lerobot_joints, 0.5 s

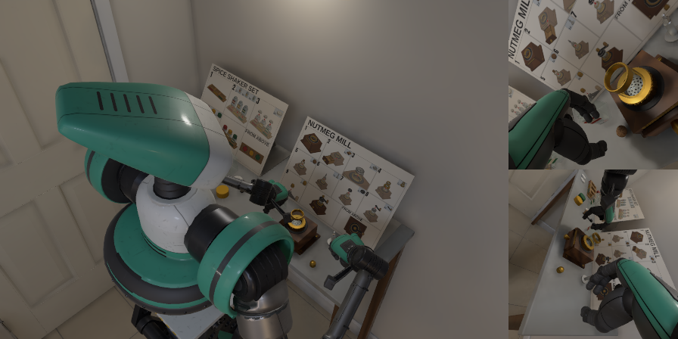R joints -17 30 12 129 64 -77 -63, 353 -230 1034, 29 -1 -96, 32 94 9, 27, tips 15 26 124, 24 68 126, 6 68 125, -10 40 66, -21 39 60. L joints 41 32 -76 112 6 -96 65, 402 86 970, 1 32 -95, -100 0 -1, 37, tips 15 -21 125, 23 -72 126, 6 -73 125, -10 -41 66, -21 -39 60. Torso joints 437. Base. Camera -301 -532 2051, 51 51 -70, 70 -71 -1
{"right_j1.pos": -17.1, "right_j2.pos": 29.7, "right_j3.pos": 12.3, "right_j4.pos": 128.9, "right_j5.pos": 63.6, "right_j6.pos": -77.3, "right_j7.pos": -63.1, "right_grip.pos": 28, "right_thumb_x.pos": 15.4, "right_thumb_y.pos": 26.0, "right_thumb_z.pos": 124.0, "right_index_x.pos": 23.5, "right_index_y.pos": 67.9, "right_index_z.pos": 125.5, "right_middle_x.pos": 6.4, "right_middle_y.pos": 68.0, "right_middle_z.pos": 125.5, "right_ring_x.pos": -9.8, "right_ring_y.pos": 40.2, "right_ring_z.pos": 66.0, "right_little_x.pos": -21.5, "right_little_y.pos": 39.0, "right_little_z.pos": 59.9, "left_j1.pos": 40.9, "left_j2.pos": 31.5, "left_j3.pos": -76.0, "left_j4.pos": 112.4, "left_j5.pos": 5.9, "left_j6.pos": -96.4, "left_j7.pos": 65.0, "left_grip.pos": 39, "left_thumb_x.pos": 15.0, "left_thumb_y.pos": -20.5, "left_thumb_z.pos": 124.6, "left_index_x.pos": 23.3, "left_index_y.pos": -72.2, "left_index_z.pos": 125.6, "left_middle_x.pos": 6.5, "left_middle_y.pos": -73.2, "left_middle_z.pos": 125.3, "left_ring_x.pos": -10.2, "left_ring_y.pos": -40.6, "left_ring_z.pos": 66.4, "left_little_x.pos": -20.9, "left_little_y.pos": -39.0, "left_little_z.pos": 59.7, "t1.pos": 436.8, "forward.pos": 0.0, "left.pos": 0.0, "turn_left.pos": 0.0}

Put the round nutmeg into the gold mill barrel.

{"right_j1.pos": -17.1, "right_j2.pos": 29.7, "right_j3.pos": 12.3, "right_j4.pos": 128.9, "right_j5.pos": 63.6, "right_j6.pos": -77.3, "right_j7.pos": -63.1, "right_grip.pos": 28, "right_thumb_x.pos": 15.4, "right_thumb_y.pos": 25.9, "right_thumb_z.pos": 123.9, "right_index_x.pos": 23.5, "right_index_y.pos": 68.0, "right_index_z.pos": 125.5, "right_middle_x.pos": 6.3, "right_middle_y.pos": 68.2, "right_middle_z.pos": 125.5, "right_ring_x.pos": -9.8, "right_ring_y.pos": 40.3, "right_ring_z.pos": 66.1, "right_little_x.pos": -21.1, "right_little_y.pos": 39.8, "right_little_z.pos": 59.5, "left_j1.pos": 37.3, "left_j2.pos": 30.3, "left_j3.pos": -78.4, "left_j4.pos": 105.2, "left_j5.pos": 1.5, "left_j6.pos": -89.7, "left_j7.pos": 67.5, "left_grip.pos": 39, "left_thumb_x.pos": 15.2, "left_thumb_y.pos": -20.5, "left_thumb_z.pos": 124.6, "left_index_x.pos": 23.3, "left_index_y.pos": -72.4, "left_index_z.pos": 125.7, "left_middle_x.pos": 6.5, "left_middle_y.pos": -73.1, "left_middle_z.pos": 124.9, "left_ring_x.pos": -10.4, "left_ring_y.pos": -39.9, "left_ring_z.pos": 65.7, "left_little_x.pos": -21.1, "left_little_y.pos": -39.2, "left_little_z.pos": 59.5, "t1.pos": 436.8, "forward.pos": 0.0, "left.pos": 0.0, "turn_left.pos": 0.0}
